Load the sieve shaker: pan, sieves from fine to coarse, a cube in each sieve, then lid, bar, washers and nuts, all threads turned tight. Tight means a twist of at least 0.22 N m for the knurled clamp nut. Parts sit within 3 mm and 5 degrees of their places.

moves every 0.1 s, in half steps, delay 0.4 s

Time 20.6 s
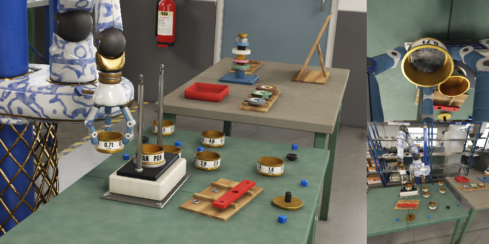C516 R457625636500600499575500566072t500456646i537522646m461523646e444486664

R541524498
R518518497
Rm518490496
hold
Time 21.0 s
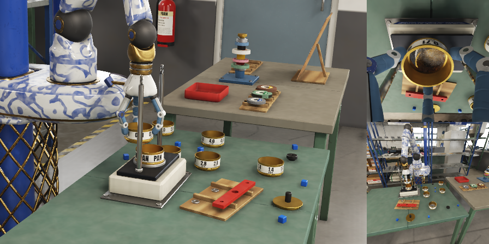C516 R479620644499600500573501568072t500456646i537522646m461523646e453486672

hold
R500508500
R500516502
R500520500
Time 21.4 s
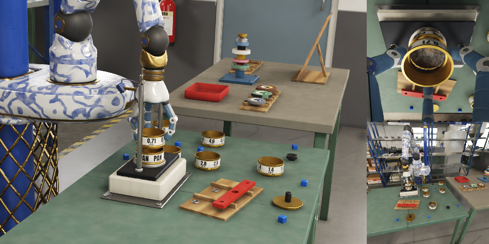C516 R484623644499600500573501568072t500456646i537522646m461523646e457489670

R500518500
R500510500
hold
Ri483492496
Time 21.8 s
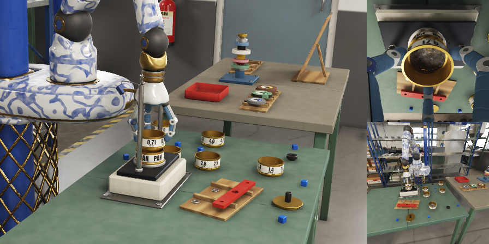C516 R484625644500600500573500568072t500456646i537522646m461523646e458490669

hold
Rt500511498i487494497m513493497
R500500500500498500500t500504500i496498500m505498500
Rt500499500i501500500m499500500
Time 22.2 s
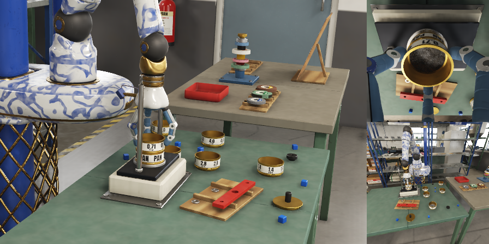C516 R484627644500600500573500568072t500456646i537522646m461523646e460491667

Rt500499500i501500500m499501500
Rt500498500i501501500m499501500
Rt500498500i502501500m498501500
Rt500495500i506503500m496503500
Rt500494500i507504500m495503500
Ri505503500m496502500
hold
R500496500t500503500i497499500m503498500
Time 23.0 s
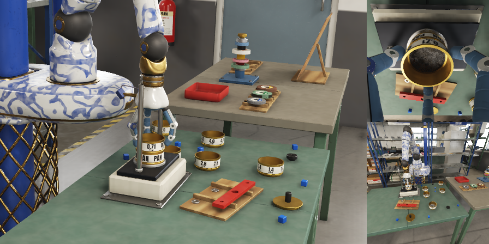C516 R484627644500600500573500569078t500453647i539523647m459524646e460491667

R500474500t500509500i492496500m508495500
R500446500t500512500i490494500m510494500
R497418505t500512500i490494500m510494500
R496400507t500512500i490494500m510494500
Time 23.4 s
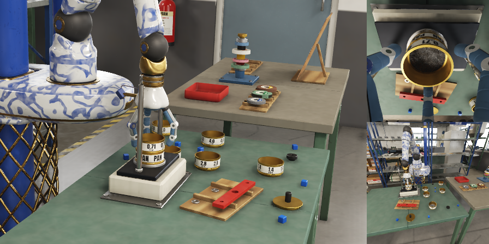C516 R484627644500600500573500569089t500447647i546526647m454527647e460491667

R497392511t500512500i489494500m510494500
R498390517500498500500t500512500i489494500m510494500
R500394523t500506500i490494500m510494500
R501396529t500506500i495497500m504497500
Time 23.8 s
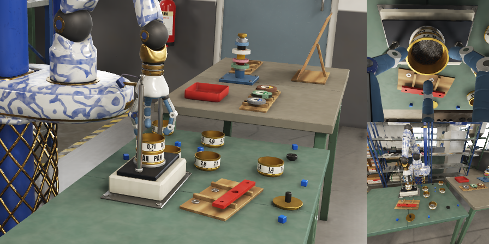C516 R484620644500600500573500569071t500457647i538522647m462522647e453485673

R506398538i496498500m504497500
R511406551t500504498i496498498m504498498
R522426569502504501500t500501500i499499500m502499500
R532450583502508501500
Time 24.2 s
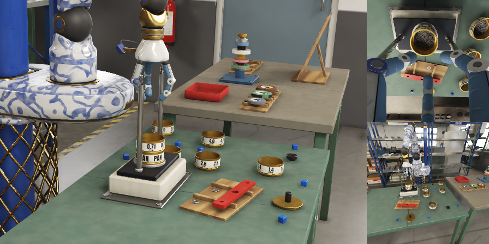C516 R483597647501600499572500569043t500472647i526515647m474515647e437477687

R538486593502510501500m500500501
R539516597502510500500
R536544594502510500500
R530562585502508500500
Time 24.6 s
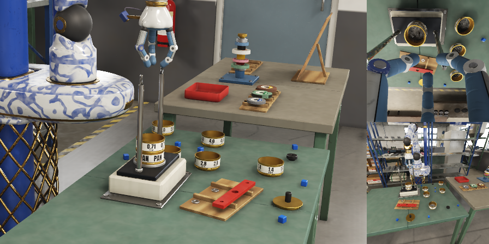C516 R485575658501600499573500568030t500477646i520511646m480512646e425475698

R522574579502506500500
R515582575502504500500
R510588572502504500500
R507590568
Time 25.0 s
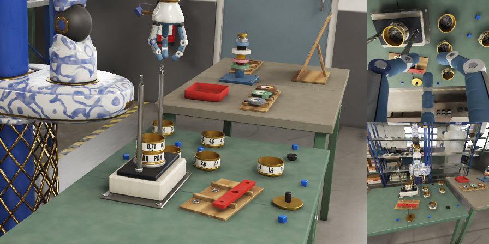C516 R493577678500600499578501563032t500476647i521512647m480512647e425475699

R506590564
R505592567
R507590568501502498500
R508588570
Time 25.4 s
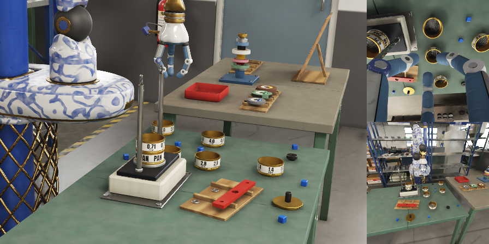C516 R496594693499600499580501560031t500476647i521512647m480512647e437476697

R511584574500502500500
R513584575500502500500
R516584572501504498500
R515584568501504498500
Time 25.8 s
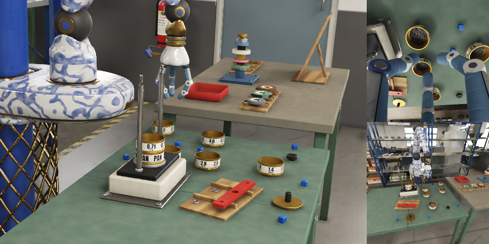C516 R497612707500600499581501559031t500476647i521512647m480512647e455482697

R513584559
R512584546500502500500
R507568527
R503548512
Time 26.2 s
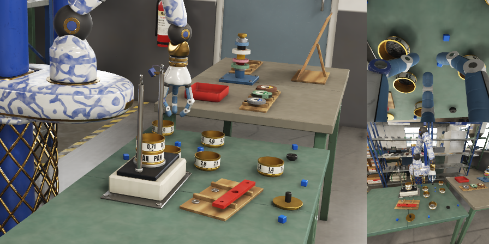C516 R500628720499600499582501558031t500476647i521512647m480512647e473493708

R500524502501500498500
R500508500
hold
hold
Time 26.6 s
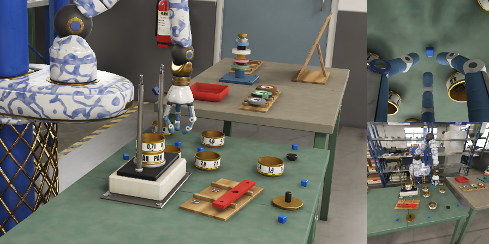C516 R503647732499600499583501556031t500476647i521512647m480512647e484506721

R500508500t500503500i497499500m503498500
R500516500t500505500i495498500m505497500
R500518500t500505500i495497500
R498516500t500505500i495497500m505497500
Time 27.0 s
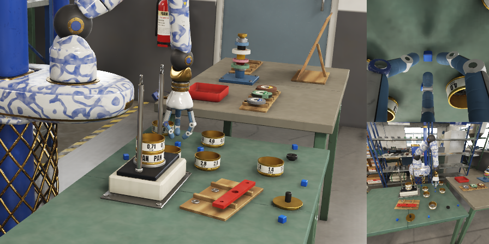C516 R503650733500600500583500556031t500476647i521512647m480512647e486509722

R498510500t500505500i495497500m505497500
Rt500505500i495497500m505497500
Rt500505500i495497500m505497500
Rt500505500i495497500m505497500
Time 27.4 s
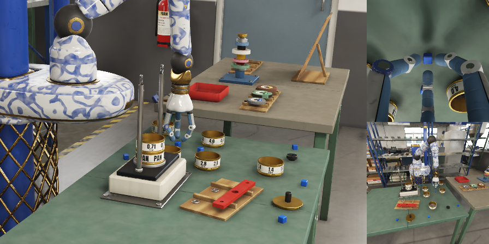C516 R503653733500600500583500556023t500481647i517510647m483510647e487511724

Rt500505500i495497500m505497500
R500500500500502500500t500505500i495497500m506497500
R500500500t500502499i497498498m502499498
Rt500505497i493496496m506497496
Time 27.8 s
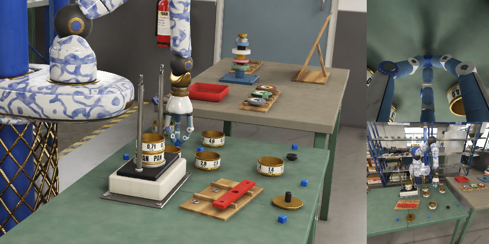C516 R502654733500600500583500556010t500487647i512507647m489506647e488512724

Rt500506496i492495494m507496495
Ri492495495
R500498500
R500488500
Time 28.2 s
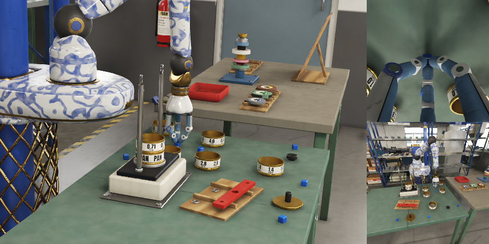C516 R503654733500600500583500555004t500489648i509505648m492505648e487512724

R500472498
R497448488
R496426476500498500500
R491416457
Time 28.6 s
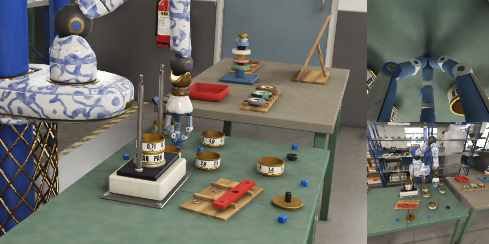C516 R503654733500600500583500555005t500489647i509506648m492505647e487512724

R487416441500498500500
R484418430500498502500
R483422426500496502500
R485424425
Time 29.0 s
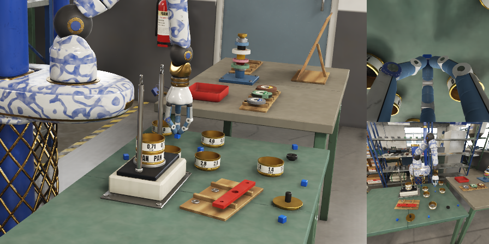C516 R502644730500600500583500556005t500489647i509506648m492505647e482503719

R485422425498496500500
R485420427
R484418430500498502500
R485416432500498502500
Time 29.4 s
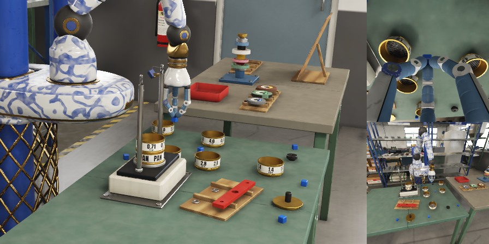C516 R499629719500600500582500557005t500489647i509506648m492505647e469490703

R485414434500496502500
R484414438
R484412438
R482412437498496500500
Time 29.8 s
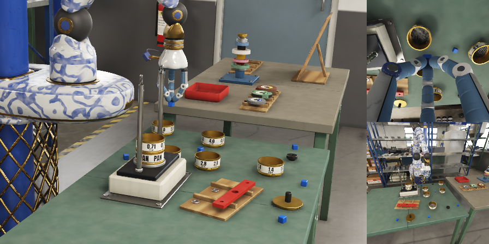C516 R496610702501600500581499559005t500489647i509506648m492505647e451480694

R477416436
R469422429500496502500
R464434425500496502500
R458458416499496502500
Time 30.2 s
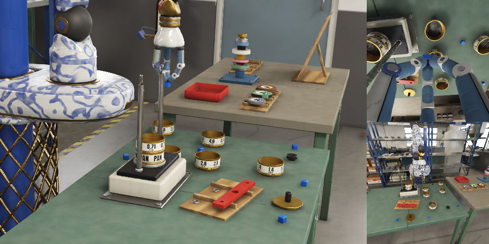C516 R493592688500600500579499561005t500489647i509506648m492505647e432476697

R457486412498496500500
R468528417500494500500
R483562426499494502500
R498586436499496502500
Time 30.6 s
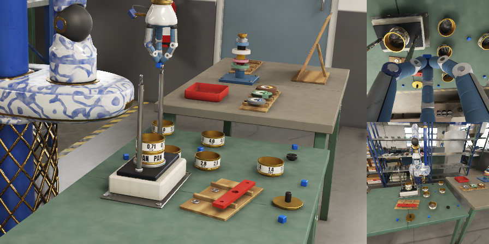C516 R486576674501600501577499563005t500489647i509506648m492505647e421475702

R507598447498496500500
R511602456
R515604463498498499500
R515602471498498499500
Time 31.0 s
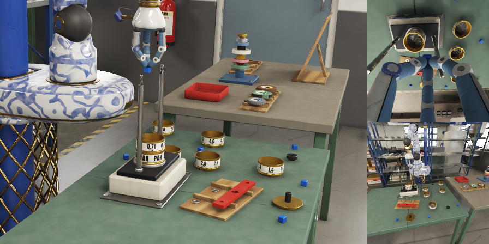C516 R480580657500600501575499566005t500489647i509506648m492505647e424475698

R513594478
R509576487
R505552495
R502526500
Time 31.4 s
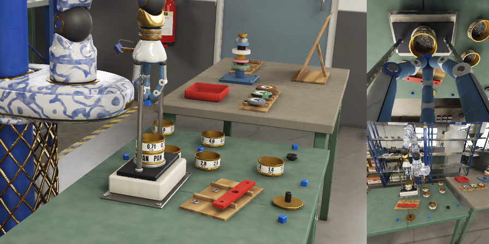C516 R482600647500600500573500568005t500489647i509506648m492505647e440479683

hold
R500502500500498500500
hold
R500500500500500500500
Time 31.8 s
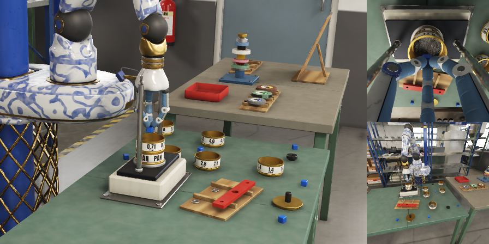C516 R484615644500600500573500568005t500489647i509506648m492505647e452485672

R500502500
R502516501
R504530501
R504536499
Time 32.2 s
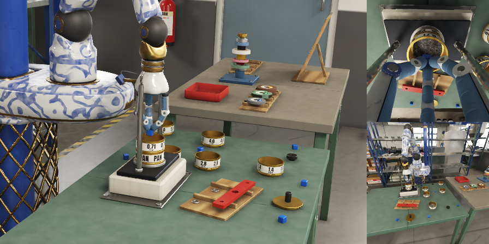C516 R484617644500600500573500569005t500489647i509506648m492505647e452486672

R500536500
R500530500
R500520500
hold
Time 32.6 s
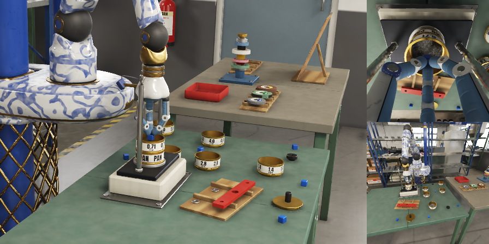C516 R485622644500600500573500569005t500489647i509506648m492505647e455487670

hold
Rt500505498i493496496m506497497
Rt500506497m507496496
Ri492495495
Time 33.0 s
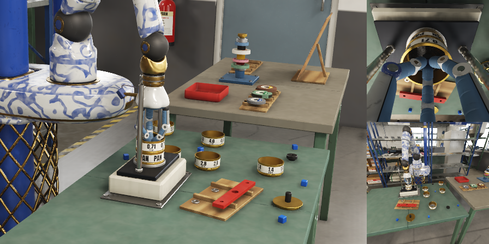C516 R485627644500600500573500569005t500489647i509506648m492505647e459491666

Rt500503498i495497497m504498497
Rt500499499i500500498m499501499
Rt500496500i503502499m496503500
R500498500t500496500i504502499m495503500
R500484500t500496500
R500470500t500498500i503501501
R500464500
R500468500
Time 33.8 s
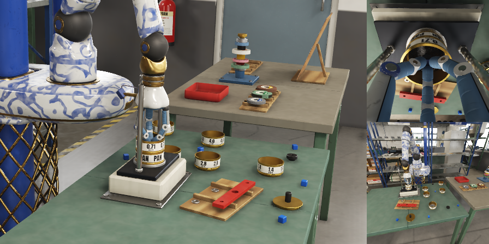C516 R485627644500600500573500569006t500489646i509506647m491505646e459491666

R500482500t500501500i499500500
Ri499500500
hold
hold
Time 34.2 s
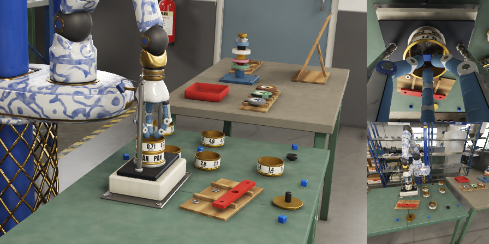C516 R485622644500600500573500568015t500484646i514508647m487508646e456488669

R498472500t500494500i505503500m495503500
R496442501t500488500i510506500m491506500
R492416508500498500500t500484500i514508500m486508500
R491404521500496500500t500483500i516509500m484509500
R499410546500496500500t500482500i516509500m484509500
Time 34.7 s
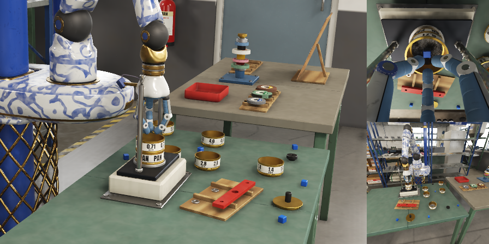C516 R485620644500600500573500568014t500485646i513508647m487508647e454487670

R512428571t500482500i517509500m484509500
R526456592t500482500i517510500m484509500
R533482603502504501500t500487500m487507500
R533510605
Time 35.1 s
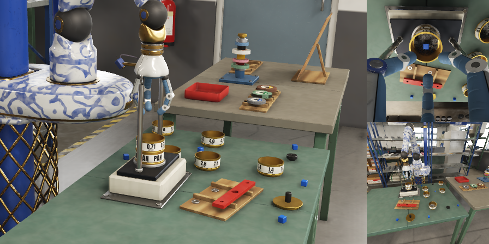C516 R483604646501600499572500569045t500469646i526515647m474515647e443480681

R529534604502504501500
R521558592m499501500
R514578579
R511594565
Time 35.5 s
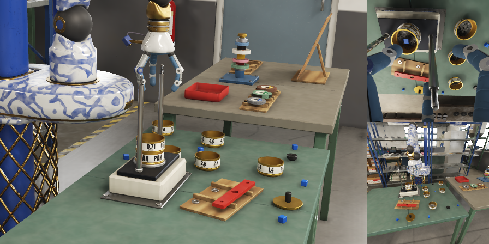C516 R487594664500600499572500569088t500447647i545526647m455526647e434476692

R510602555
R511604545
R512608540
R512608532
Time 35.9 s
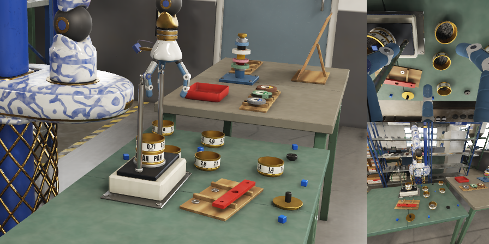C516 R492605683499600499573501568094t500445647i547527647m452527647e443478692

R510602524
R505580513500500498500
R501554506
R500528502
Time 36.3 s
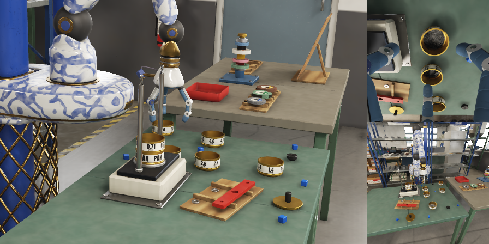C516 R494626693499600500573501568094t500445647i547527647m452528647e466488691

hold
hold
hold
R500516500t500505500i496498500m504498500
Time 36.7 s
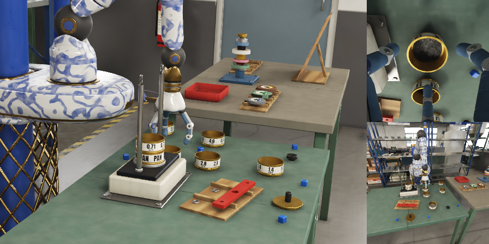C516 R496644697499600500573501568094t500445647i547527647m452528647e483501696

R500532500
R500538500t500505500i496498500m504498500
R500534498t500505500i496498500m504498500
R500520498t500505500i496497500m504497500
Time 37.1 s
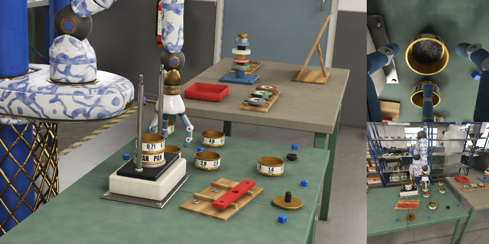C516 R496645696500600500573500568094t500445647i547527647m452528647e484502696

R500506500t500505500i496497500m504497500
Rt500505500i496497500m504497500
Rt500505500i496498500m504498500
Rt500499500i495498500m500501500
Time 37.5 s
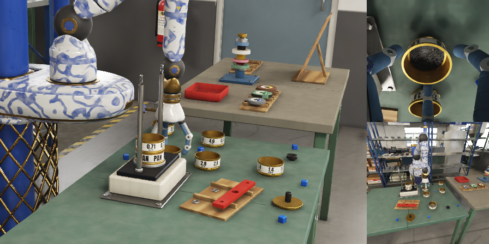C516 R496652696500600500573500568084t500451647i543525647m456525647e489509697

Rt500503499i496498499m504497499
Rt500509499i490494498m511493498
Rt500515497i484490496m518489496
R500494500t500515497i483490496m519489496
R500472498
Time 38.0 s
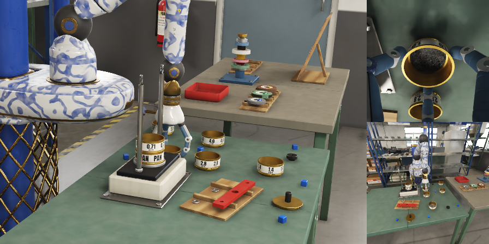C516 R496653696500600500573500568075t500455647i539523647m460524647e490509697

R497444497
R496416491
R492398485
R491390480500498500500
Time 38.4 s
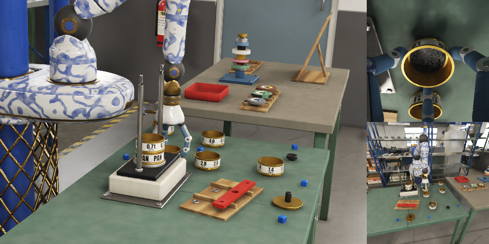C516 R496653696500600500573500568073t500456646i538522647m460523646e490509698

R488392476
R487392474
R489390474500498502500
R492392477
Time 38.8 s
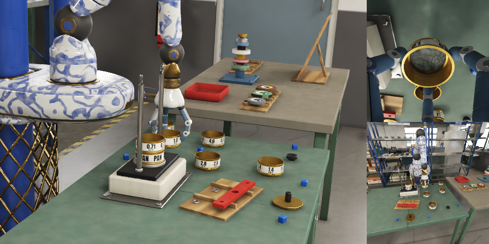C516 R495637695500600500573500568072t500456646i538522647m461523646e476495694

R495392479500498500500
R497390480
R496388478
R498392476500498502500
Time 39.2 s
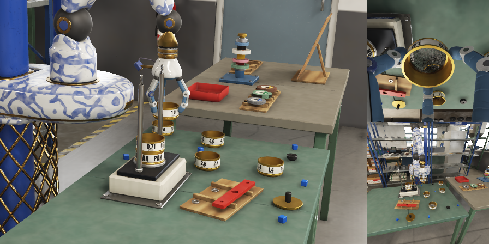C516 R492614689500600499572500569072t500456646i538522647m461523646e451481690

R494392470
R487398458
R478408446500498500500
R467434428
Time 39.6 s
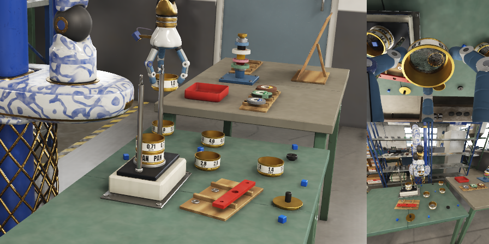C516 R491591685501600499572500570072t500456646i538522647m461523646e430475698

R457458414
R455494404500500502500
R459524405
R472556416
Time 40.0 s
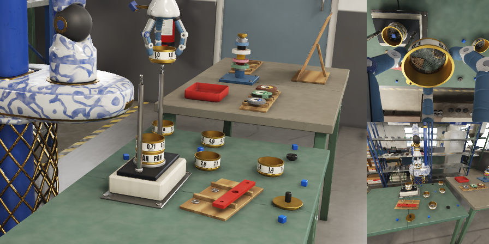C516 R488570677501600500571500571072t500456646i538522647m461523646e418475704

R488580431498502500500m517488496
R503596448498504500500
R515604463498504500500
R521606476
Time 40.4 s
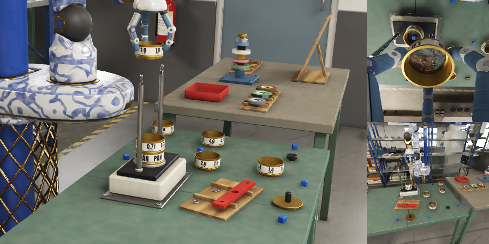C516 R479567658500600500570499571072t500457646i538522647m461523646e418475702

R523608484500504498500
R522606488
R517600494
R510578498498502500500
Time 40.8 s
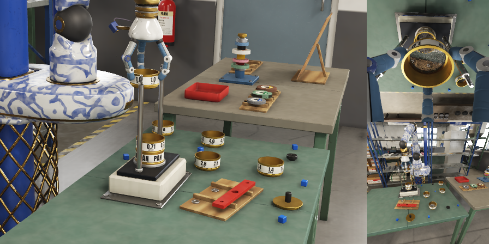C516 R479586647500600500572500570072t500456646i537522647m460522646e431476691

R504552501
R502526501
R500508500
hold
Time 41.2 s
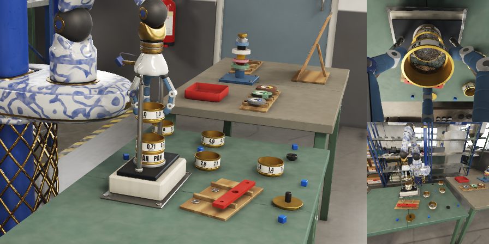C516 R484608644500600501573500569072t500456646i537522647m460522646e447482678

hold
R500510498
R500518498
R500522498
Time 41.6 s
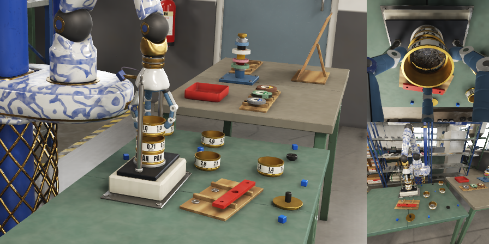C516 R484615644500600500573500568072t500456646i537522647m460522646e452485674

R498518500
R498510500
hold
Ri484489496m518489496
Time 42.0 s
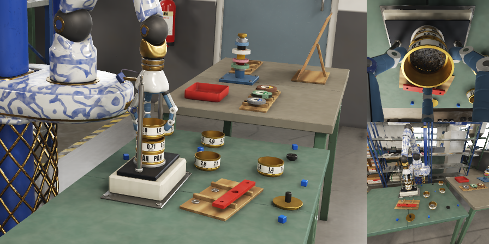C516 R484617644500600500573500568072t500456646i537522647m460522646e453485673

hold
R500500500t500510498i488492497m513492497
Rt500503499i496497499m504497499
R500500500500498500500t500499500i500501500m499500500
